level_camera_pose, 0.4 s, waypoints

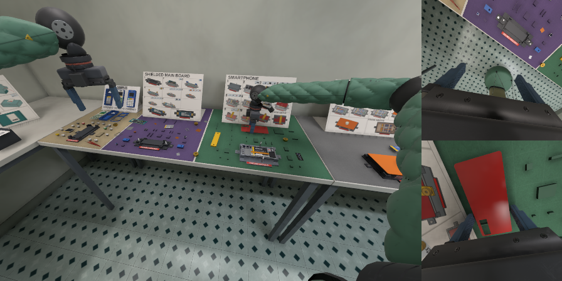R 250 468 730, 0 100 0, -17 0 -99, 81. L -385 208 463, 0 100 0, 98 0 17, 110. Base. Camera 486, 0 62 79, 100 0 0
R562617432500600500483500401081 L404552366500600500598500517110 B500500500

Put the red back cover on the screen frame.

R562617432500600501483501401075
